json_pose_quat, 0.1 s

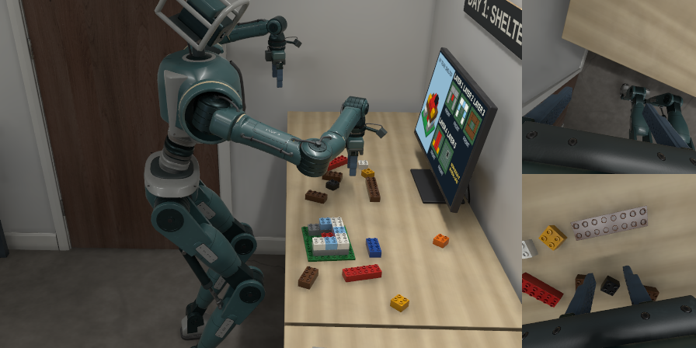R 490 -139 77, 0 -1 -100, -14 -99 1, 44. L 332 398 202, 1 0 -100, 0 -100 0, 110. Base. Camera 3 -1720 934, 11 87 -47, 99 -13 -1
{"right": {"position": [0.490, -0.139, 0.077], "rotation": [0.004, 0.997, -0.072, -0.001], "gripper": 0.044}, "left": {"position": [0.332, 0.398, 0.202], "rotation": [0.002, -1.000, 0.000, -0.003], "gripper": 0.110}, "base": [0.000, 0.000, 0.000]}

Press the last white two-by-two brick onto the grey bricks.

{"right": {"position": [0.517, -0.095, 0.076], "rotation": [-0.001, 0.997, -0.078, 0.000]}, "left": {"rotation": [0.001, -1.000, 0.000, -0.003]}}
